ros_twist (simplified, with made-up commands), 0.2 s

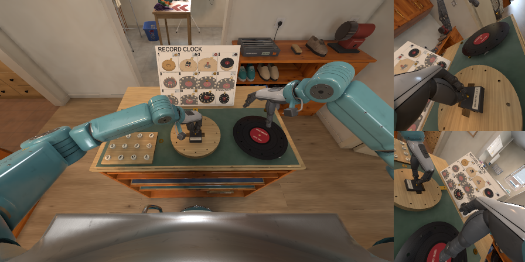R 464 -230 176, 0 0 -100, 86 51 0, 96, tips 15 -12 123, 21 106 124, 4 106 125. L 457 10 74, -1 -4 -100, -69 72 -3, 0, tips 16 -44 124, 24 -53 125, 6 -49 125. Base. Head 0 55. Camera 121 0 551, 57 0 -82, 0 -100 0

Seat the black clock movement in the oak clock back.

right_twist: {linear: {x: 0.000, y: 0.000, z: 0.000}, angular: {x: 0.00, y: 0.00, z: 0.00}}
right_gripper: {position: 0.096}
right_thumb: {thumb_x: 0.000, thumb_y: 0.000, thumb_z: 0.000}
right_index: {index_x: 0.000, index_y: 0.000, index_z: 0.000}
right_middle: {middle_x: 0.000, middle_y: 0.000, middle_z: 0.000}
left_twist: {linear: {x: 0.027, y: 0.005, z: -0.016}, angular: {x: -0.04, y: 0.04, z: 0.04}}
left_gripper: {position: 0.000}
left_thumb: {thumb_x: 0.000, thumb_y: 0.000, thumb_z: 0.000}
left_index: {index_x: 0.000, index_y: 0.000, index_z: 0.000}
left_middle: {middle_x: 0.000, middle_y: 0.000, middle_z: 0.000}
cmd_vel: {linear: {x: 0.000, y: 0.000}, angular: {z: 0.00}}
head: {pan: 0.00, tilt: 0.00}
